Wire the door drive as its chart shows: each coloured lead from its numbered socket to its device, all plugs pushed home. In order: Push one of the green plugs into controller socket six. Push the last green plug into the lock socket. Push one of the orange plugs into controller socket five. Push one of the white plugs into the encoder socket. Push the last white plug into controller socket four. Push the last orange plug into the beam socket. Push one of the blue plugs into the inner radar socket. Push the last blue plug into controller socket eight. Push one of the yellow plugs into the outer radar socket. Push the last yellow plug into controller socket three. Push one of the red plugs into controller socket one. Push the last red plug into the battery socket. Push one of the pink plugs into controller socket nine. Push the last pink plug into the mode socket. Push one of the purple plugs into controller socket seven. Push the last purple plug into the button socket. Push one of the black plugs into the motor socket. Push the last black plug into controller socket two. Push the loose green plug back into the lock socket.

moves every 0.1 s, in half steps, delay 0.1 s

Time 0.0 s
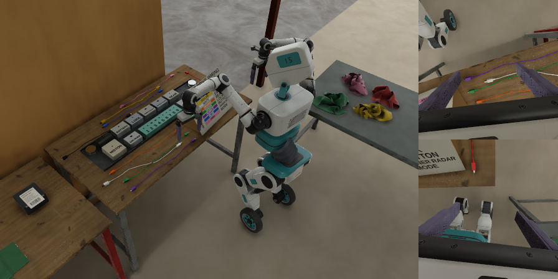C545 R606820712500600500576500565128e677766734 L494822579500600500424500435128e536774638

hold
R500496500 L500496500
R500486500e500486500 L500486500e500486500
R500472500e500470500 L500472500e500470500
R500460500e500460500 L500460500e500460500
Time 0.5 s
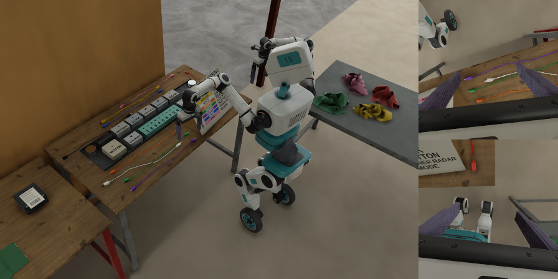C545 R606816712500600500576500565128e677762734 L494819579500600500424500435128e536771637

R500452500e500458498 L500452500e500456498
R500448500e500456498 L500448500e502456498
R500454500e500458500 L500454500e500458498
R500460500e500460500 L500460500e500460500
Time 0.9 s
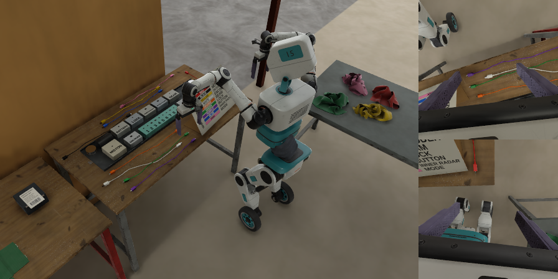C545 R606805712500600500576500565128e676753734 L494808579500600500424500435128e537761637

R500462500e500460500 L500462500e500460500
R500462500e500460500 L500462500e500460500
R500462500e500460500 L500462500e500460500
R500460500e500460500 L500460500e500460500
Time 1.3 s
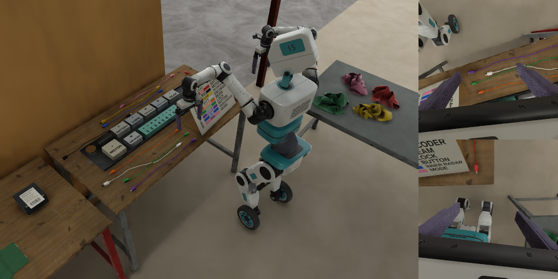C545 R606797712500600500576500565128e676744734 L494799579500600500424500435128e536752637

R500460500e500460500 L500460500e500460500
R500460500e500460500 L500460500e500460500
R500462500e500462502 L500462500e500460500
R500468500e500462502 L500468500e498462502
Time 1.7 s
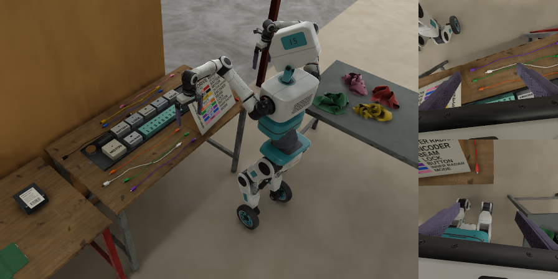C545 R606788712500600500576500565128e676735734 L494790579500600500424500435128e537743637

R500478500e503468504 L500478500e499470504
hold
hold
hold
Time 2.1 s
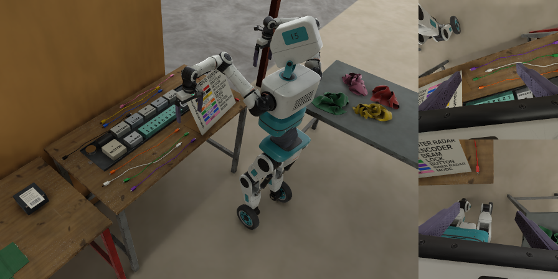C545 R606785712500600500576500565128e677731734 L494788579500600500424500435128e536740638

hold
hold
R479498486500496512460
R451496469501490526460
R423494448501486538460e495496497
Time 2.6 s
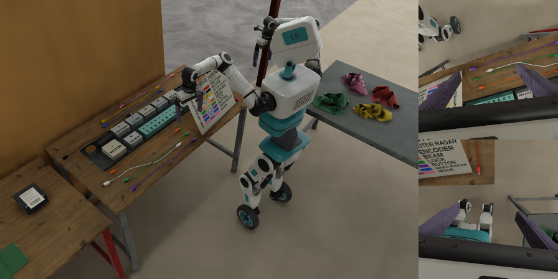C545 R602785710493600500574505567126e677731734 L494788579500600500424500435128e536740638

R400492434502484544460e482492491
R388490426503484546460e471490489
R388490426503484546460e465490488
R400492434504484544476e467490488
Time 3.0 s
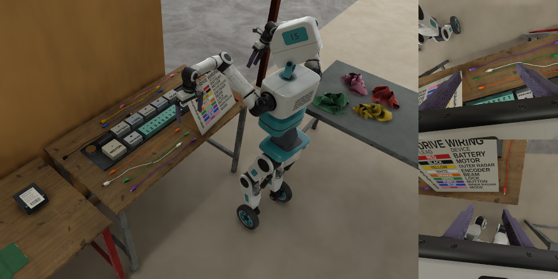C545 R581783696462593500561525575044e670729732 L494788579500600500424500435128e536739638

R416494443505486538500e473492487
R439494459504490532500
R461496475503494524500
R482498489503496514500
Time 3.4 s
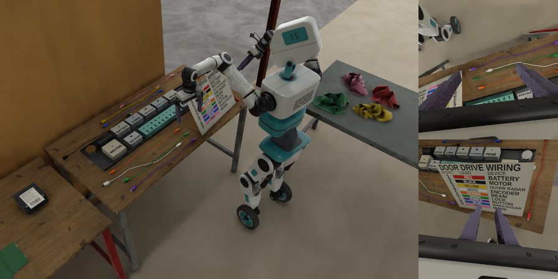C545 R564782685440580499546536581031e666728729 L494788579500600500424500435128e536740638

hold
hold
hold
R500500500 B500500497
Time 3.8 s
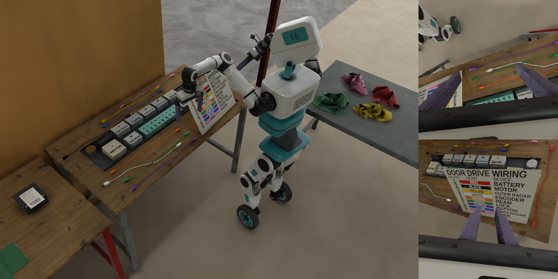C545 R563782684437578499544537582031e666727730 L494788579500600500424500435128e536740638

B500500490
B500500483
B500500476
L500498502 B500500470
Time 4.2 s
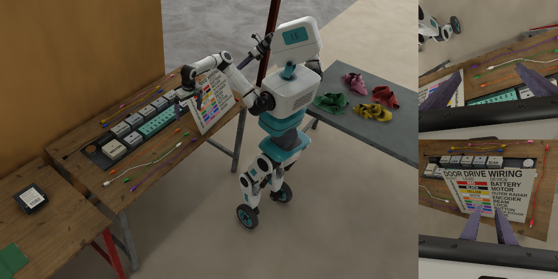C545 R566782688437578502548537580031e671728728 L492788586500600500421500439128e537740643

B500500463
L500500502 B500500457
B500500451
B500500446
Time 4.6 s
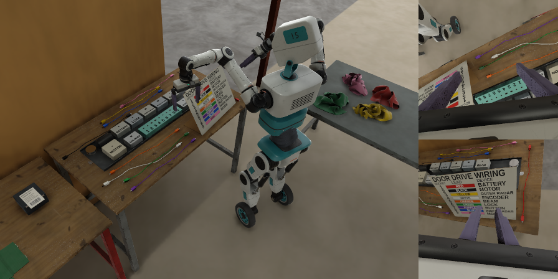C545 R574782697438578510557537573031e684728724 L488788606500600500414500449128e540740656

R502500502 B500500441
B500500436
R502500500500502500500 L500500502 B500500432
R500500500 B500500428
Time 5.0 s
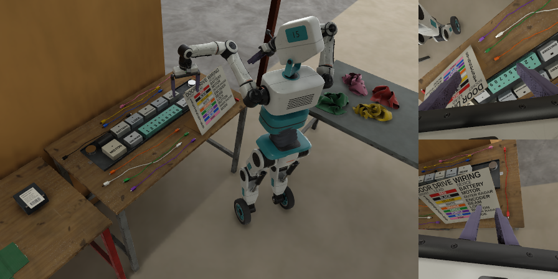C545 R590782709441578522571537560031e702727713 L487788636500600500406500467128e548740675

B500500425
B500500422
B500500420
L500498500 B500500418
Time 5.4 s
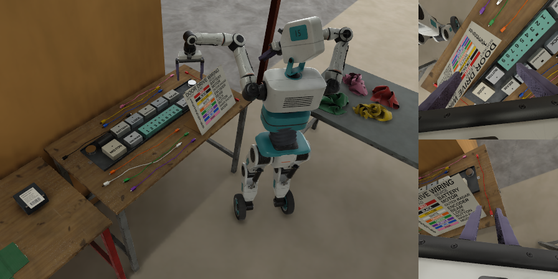C545 R611782719448578535583537541031e721727696 L494788673500600500400500490128e562740696

B500500417
B500500417
B500500417
L500500500 B500500418
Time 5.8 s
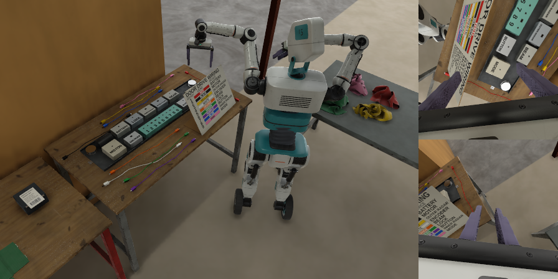C545 R635782723458578547591537519031e736727674 L510788709500600500401500516128e583740714

B500500419
B500500421
B500500424
B500500427
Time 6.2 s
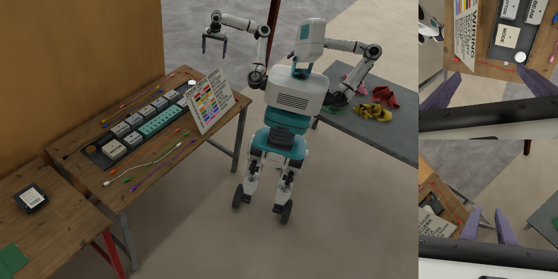C545 R659782722471578556593537496031e745727649 L534788738500600500408500539128e606740725

B500500430
B500500434
B500500439
B500500444
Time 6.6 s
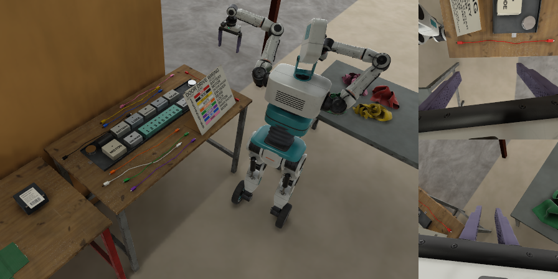C545 R678782716483578561590537478031e748727628 L559788757500600500418500557128e627740731

L498500498 B500500450
B500500455
R498500500 B500500461
B500500467
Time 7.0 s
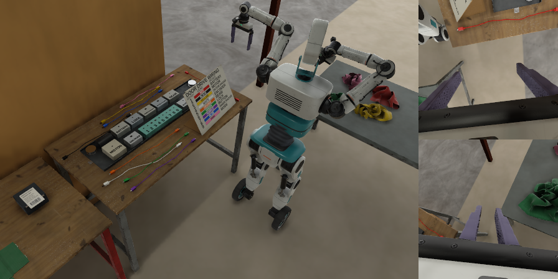C545 R690782710492578563586537465031e747727613 L578788768500600500427500568128e641740732

B500500474
L498500500 B500500481
B500500488
R498500500500498500500 L498500498 B500500494
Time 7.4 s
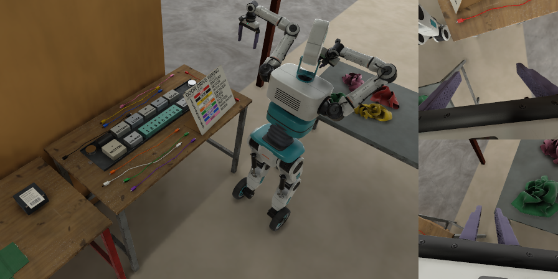C545 R695782707496578563584537460031e746727606 L587787771500600500431500573128e648740732

B495500500
B485500506
R498498498 B472500511
B460499515
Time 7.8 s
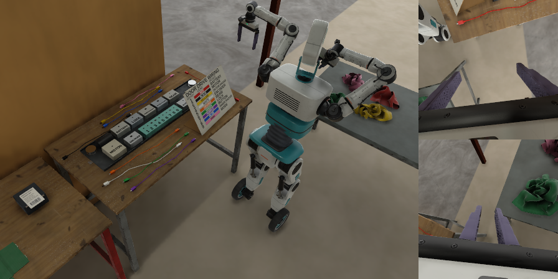C545 R690782704494578563584537462031e742728604 L581788766500600500430500572128e642740727

B450499519
B444499522
L498500498 B439499523
R498500500 B437499524
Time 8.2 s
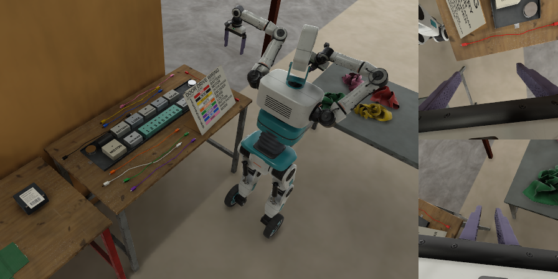C545 R668782690490578562587537467031e726728593 L554788745500600500426500567128e618740710

B438499524
B441498523
B447498520
B455499517
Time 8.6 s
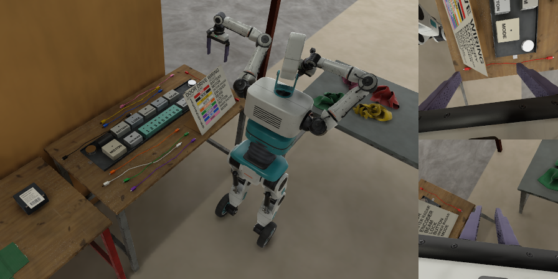C545 R644782672486578562589537473031e710728581 L528788719500600500421500562128e594739690

L503500504 B465500514
B476500510
B489500505
B498500504
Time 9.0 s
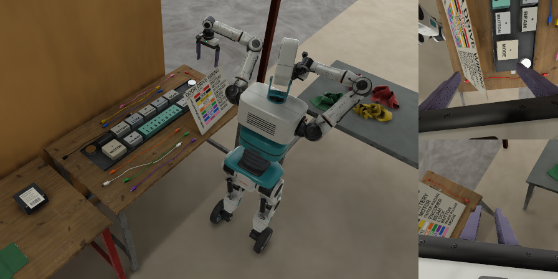C545 R634782664484577561590537476031e703727575 L516787708501600500419500559128e584739680

R505502503 B503500512
B504500524
L496500499 B505500535
R496500499 B506500545
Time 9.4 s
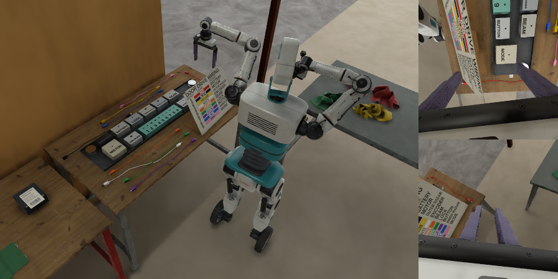C545 R630782669480578560591537482031e704728583 L509787704500600500416500554128e578740681

R498500500 L498500498 B508501554
B509501562
B510501568
R498500500 B511501573
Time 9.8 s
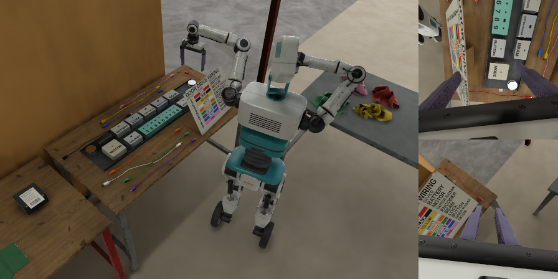C545 R614782677469578555593537499031e702728606 L489788689500600500407500537128e560739679

B511501576
B511500577
B511500576
L500500498 B511501574
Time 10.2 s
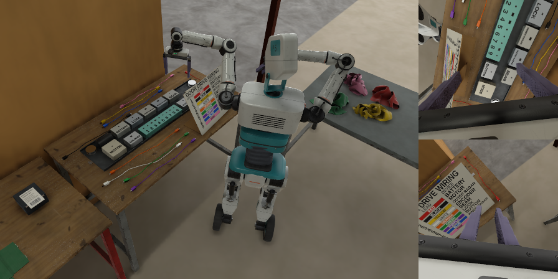C545 R592782682457578547591537521031e694727635 L468787665500600500401500515128e540739672

B511501571
B510501566
B509500558
B507500550
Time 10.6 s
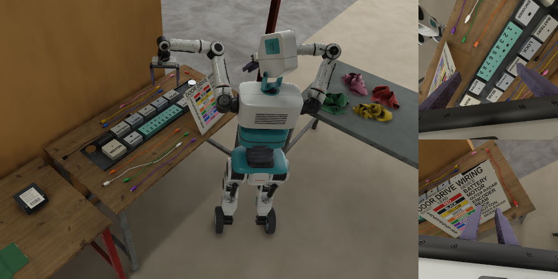C545 R573782683449578537584537539031e683727657 L454788641500600500400500494128e524739662

L502500502 B506500541
B505500530
R502500500 L500500502 B503500519
B501500508
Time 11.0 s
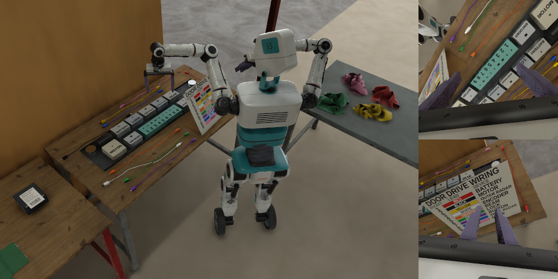C545 R564782682446578532580537547031e676728667 L450788629500600500401500484128e517739656

L502498502
hold
R500500502
hold
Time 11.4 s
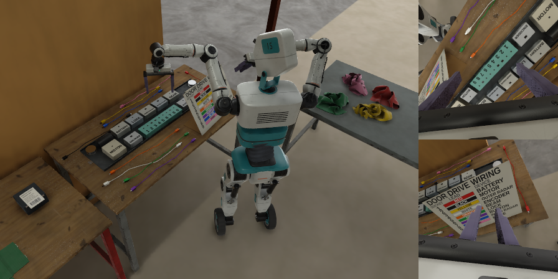C545 R564782682445578532580537547031e676728667 L450788629500600500401500484128e517740656

hold
hold
L493510493505486507500
L482524483513468516460
L475538474521452524460
